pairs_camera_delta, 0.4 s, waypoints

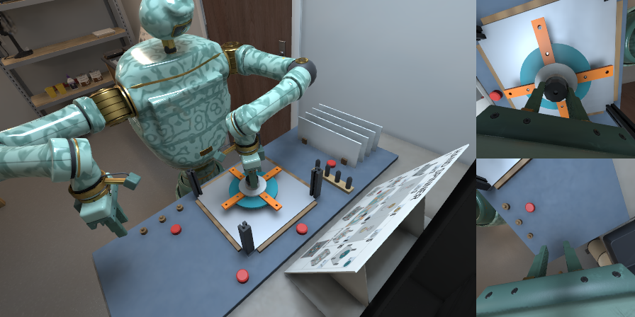R -276 158 574, 14 75 65, 31 59 -75, 30. L 44 63 761, 14 75 64, -18 -62 76, 41. Base. Camera 1452, -13 -75 -65

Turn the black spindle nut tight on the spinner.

R: position x=+0 y=+0 z=+0 | L: position x=+0 y=+0 z=+1 rotation rx=+6.1 ry=+34.3 rz=+29.6 grip=-10 | base forward=+0 left=+0 turn_left=+0.0
